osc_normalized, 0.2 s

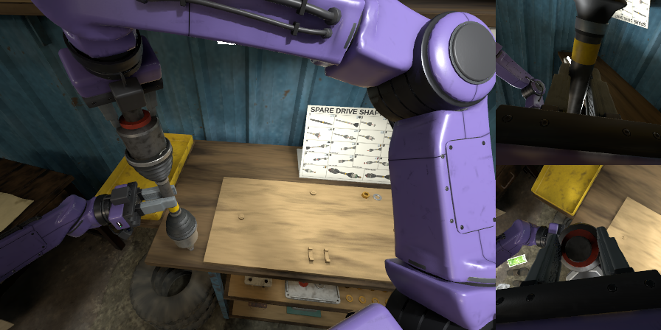R 495 16 519, 52 9 -85, 19 -98 1, 48. L 491 10 290, -16 -99 1, 99 -16 1, 25. Base. Head -23 45. Camera 125 -32 714, 65 -28 -71, -40 -92 0

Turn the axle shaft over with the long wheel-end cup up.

[0.008, 0.003, 0.000, -0.002, 0.010, 0.012, -0.31, 0.000, 0.000, 0.000, 0.000, 0.000, 0.000, 0.69, 0.000, 0.000, 0.000, 0.000, 0.000]
